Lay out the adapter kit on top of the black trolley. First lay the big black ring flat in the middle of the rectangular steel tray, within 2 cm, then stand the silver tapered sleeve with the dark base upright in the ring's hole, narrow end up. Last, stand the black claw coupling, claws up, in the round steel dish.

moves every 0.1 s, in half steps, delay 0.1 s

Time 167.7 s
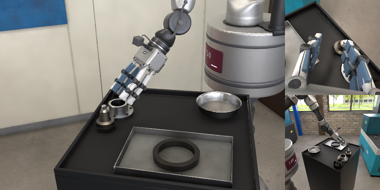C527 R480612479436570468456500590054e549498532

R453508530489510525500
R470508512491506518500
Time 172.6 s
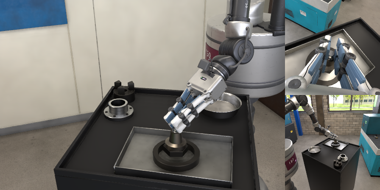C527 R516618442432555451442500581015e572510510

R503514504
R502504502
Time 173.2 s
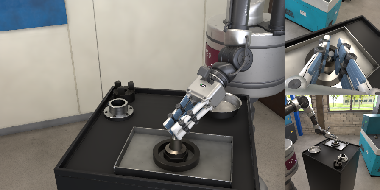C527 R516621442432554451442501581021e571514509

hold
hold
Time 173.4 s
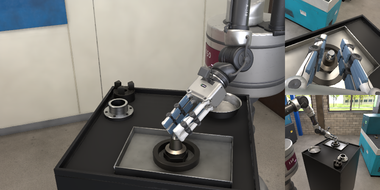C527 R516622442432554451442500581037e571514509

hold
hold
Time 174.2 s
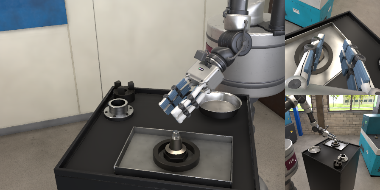C527 R515614457429557458449500586045e571504514

R469490608504516497540
R466494607504516497539
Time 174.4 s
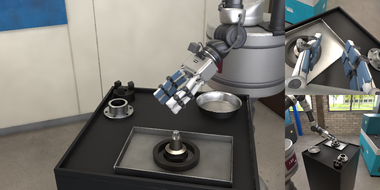C527 R512613465428558461453500588055e570500518

R464496607501518496500
R464498605501518496500
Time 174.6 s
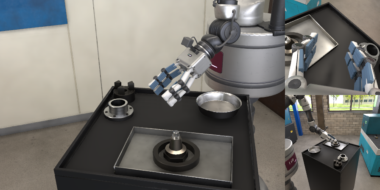C527 R508612479426559467459500591077e567497522

R464502607503518495500
R462504605504516497500
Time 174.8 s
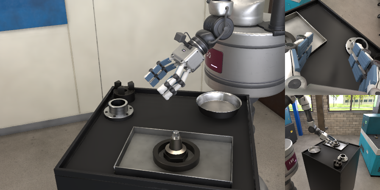C527 R505612489426560471464501593093e564494525

R462506604501516496500
R460508604501518496500
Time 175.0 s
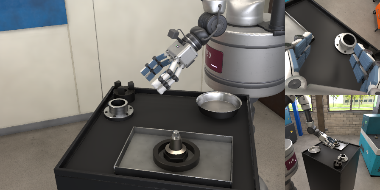C527 R502612497425561475468500595094e560493529

R459510602501518496500
R459514600503518495500
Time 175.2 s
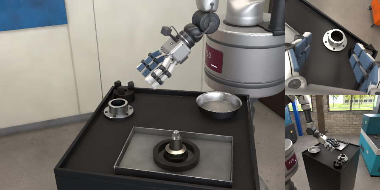C527 R497613511425563481475500597094e555492533

R456518598501520496500
R455522593501520496500
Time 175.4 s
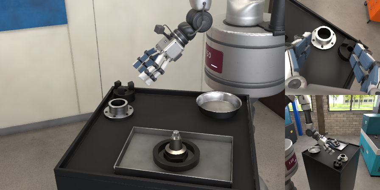C527 R493615521425564485481500598094e550492537

R459524571501518496500
R465524548501516496500
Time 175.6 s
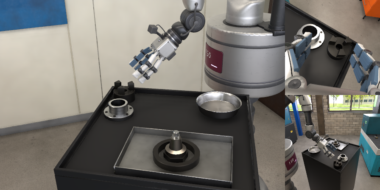C527 R488617530425566491488501599094e545493541

R478516525502512498500
hold
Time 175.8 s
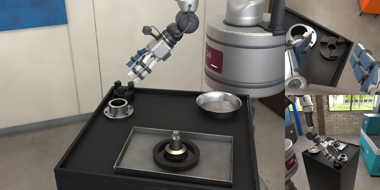C527 R486619533426567494492501600094e541495544

R500500500
hold
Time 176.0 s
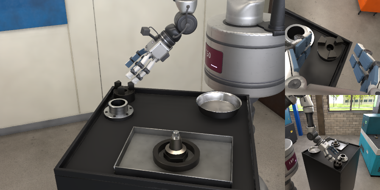C527 R484620534426567496494500600094e541496544

hold
R495508497500508500500
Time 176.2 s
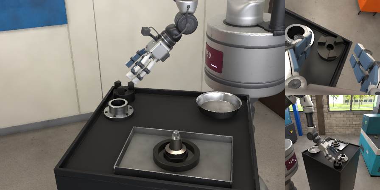C527 R485620534426567496495500600094e541496544

R491514496500518500500
R485522495500526500500
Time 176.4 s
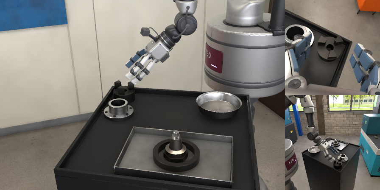C527 R484621534426567498498500600094e541496543

R480526494500528500500
R479532496500528500500
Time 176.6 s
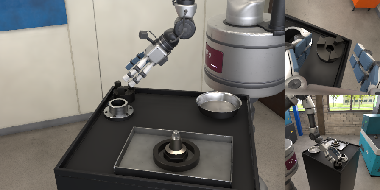C527 R483622534426567504505500600094e541498540

R479536496500524500500
R478538500500514500500
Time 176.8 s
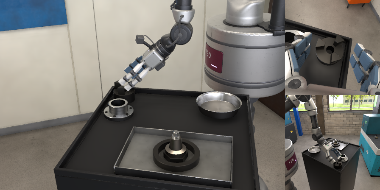C527 R480626533427567513517500599094e540502537

R476536503
R479530506
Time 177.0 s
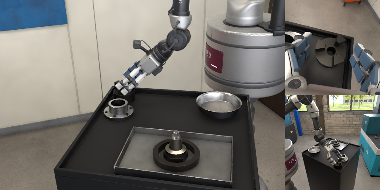C527 R478630533427567516521500598094e538506535

R485522505500500500460
R492512502500500500460
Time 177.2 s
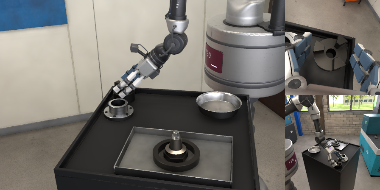C527 R476633534427567516521500598094e536510535

R496506499500500500460
R498502500500498500460
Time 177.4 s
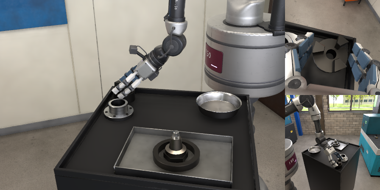C527 R475634534427567516522500598084e535511535

R500500500500498500460
R500500500500500500490
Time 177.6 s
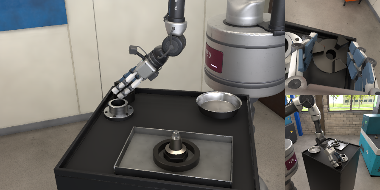C527 R475635534427567516521500598074e535511535

R500500500500500500490
R500500500500500500490
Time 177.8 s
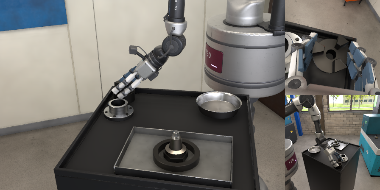C527 R475635534427567516521500598074e535511535

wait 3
R500498500
hold
R500494500
R500490500
R502478498
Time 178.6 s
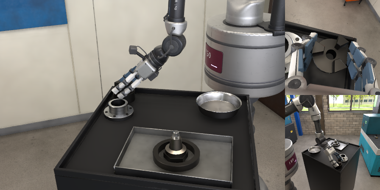C527 R475635534427567516521500598074e535511535

R507466496500498502500
R526454489500494502500
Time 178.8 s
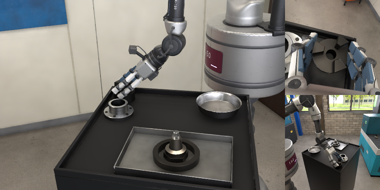C527 R475634534428567516521500598074e535510535

R553446481500490500500
R576446471500488500500
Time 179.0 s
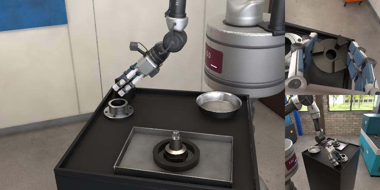C527 R477630533427567514519500598074e537507536

R591454466500486502500
R598464462500486502500
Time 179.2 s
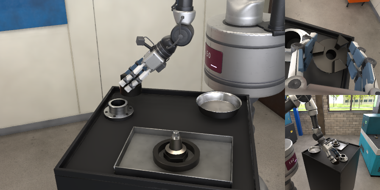C527 R481626531427567512516500599074e543501535

R602468461500484500500
R604472461500486500500
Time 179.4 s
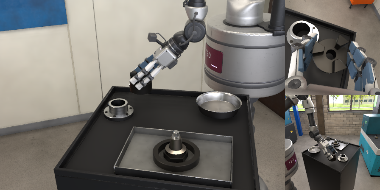C527 R493622527426567508510500599074e549498532

R607476462500486500500
R604480461500486500500
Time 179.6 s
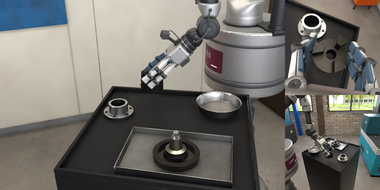C527 R503619523426567504505500600074e557495529

R604482461500486500500
R604484461500484500500
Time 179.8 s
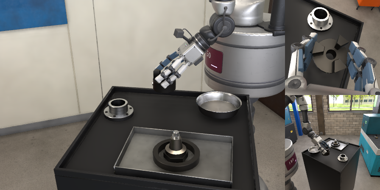C527 R514618519426567500500500600074e565493526

R607486462500484500500
R605490463498484502500
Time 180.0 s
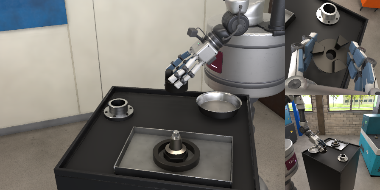C527 R524616515426567496495500600074e574491524

R604492461498484500500
R600500462500484500500
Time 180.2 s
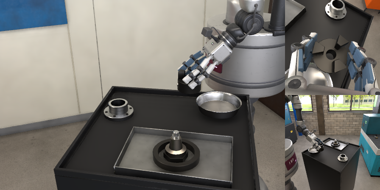C527 R535616511426567492489500599074e583491522

R593504465500484500500
R575514475500484500500
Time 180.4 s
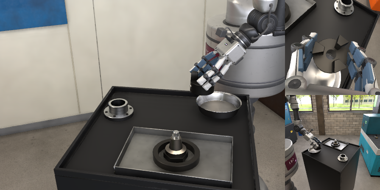C527 R542616508427567489485500599074e592491520

R550518484500486500500
R525514493
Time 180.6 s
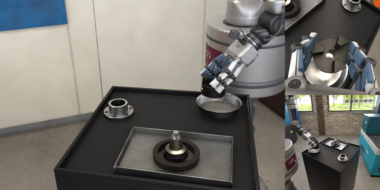C527 R553617504427567484478500598074e599492519

R510504498500496500500
hold
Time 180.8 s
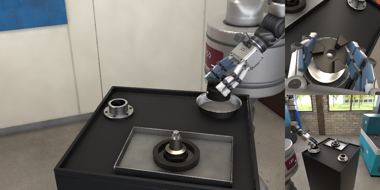C527 R556619503428567481475500597074e602495517

hold
hold
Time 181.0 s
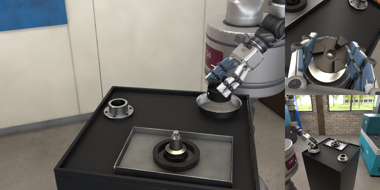C527 R556620502428567481474500597074e602495517

hold
R500514502
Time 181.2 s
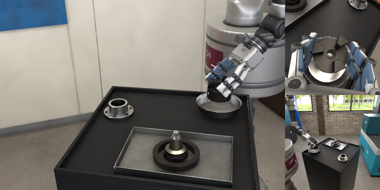C527 R556620503428567481474500597074e602495517

R500534502
R501544504
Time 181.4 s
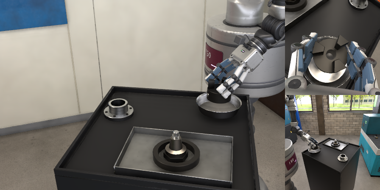C527 R556622503428567481474500597074e602496516

R502536502
R503524504
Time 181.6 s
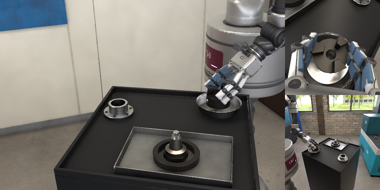C527 R556627503428567481474500597074e602501512

R502514502
R502504502
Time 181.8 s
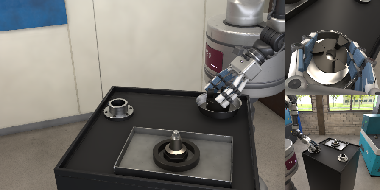C527 R556630503428567481474500597074e602505510

R500504502500500500516
hold
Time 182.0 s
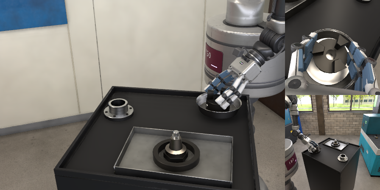C527 R556631503428567481474500597074e602506509

R500500502
hold
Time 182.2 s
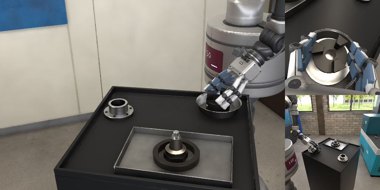C527 R556631503428567481474500597080e602506509

hold
hold
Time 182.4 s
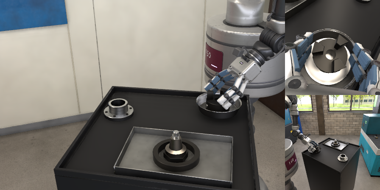C527 R556631503428567481474500597090e602506509

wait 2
R511478502
R519454504500502500500
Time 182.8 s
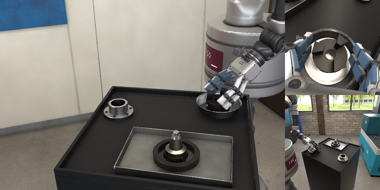C527 R556631503428567481474500597090e602506509

R527430501500508500500
R527424493500516500500
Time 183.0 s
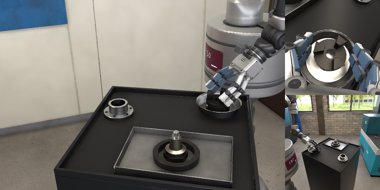C527 R557627503428567481475500597090e604502512

R522432477500524500500
R515444464500530500500
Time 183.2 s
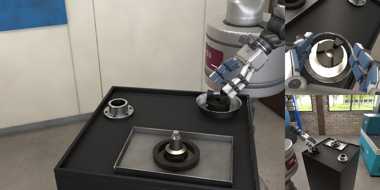C527 R560619503427567484479500598090e606494518

R513454463500532500500
R514458469502532500500
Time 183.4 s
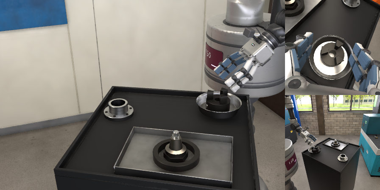C527 R562613500426567492489501599090e606490522

R519464482502524500500
R520470490500518500500
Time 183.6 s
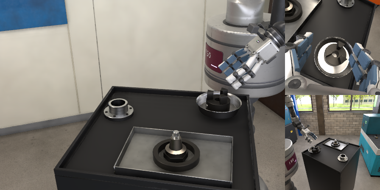C527 R563609496426567500500500600090e606489523

R514482497
R504492499500504500500
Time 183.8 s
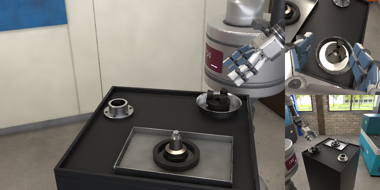C527 R565606495426567505507500600090e607487525

hold
hold
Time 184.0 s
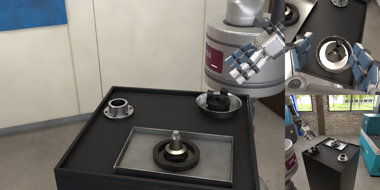C527 R566605495426567507509500600090e607487525

hold
hold
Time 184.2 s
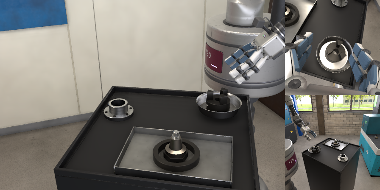C527 R566605495426567507509500600090e607487525

hold
hold
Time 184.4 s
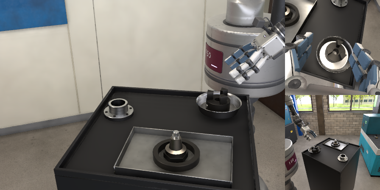C527 R566604495426567507509500600090e607487525

hold
hold
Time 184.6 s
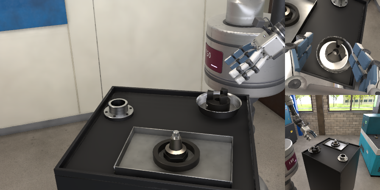C527 R566605495426567507509500600090e607487525

hold
hold
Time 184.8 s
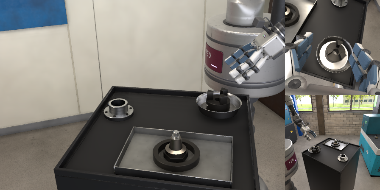C527 R566605495426567507509500600090e607487525

done
